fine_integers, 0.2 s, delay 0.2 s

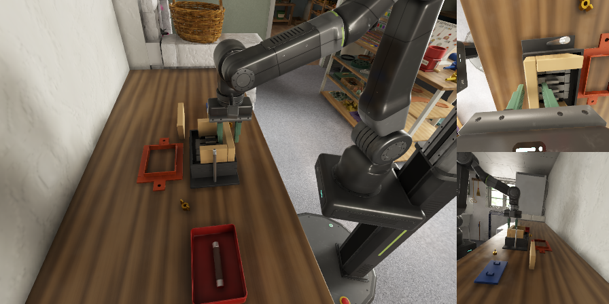R 511 102 95, 1 -2 -100, 95 31 0, 36. Base. Camera 435 614 502, 11 -74 -67, -98 -17 3
51058,10220,9497,18363,25257,-190,3557,0,0,0

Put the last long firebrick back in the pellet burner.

51155,10134,11840,18356,25253,-205,3557,0,-1,0
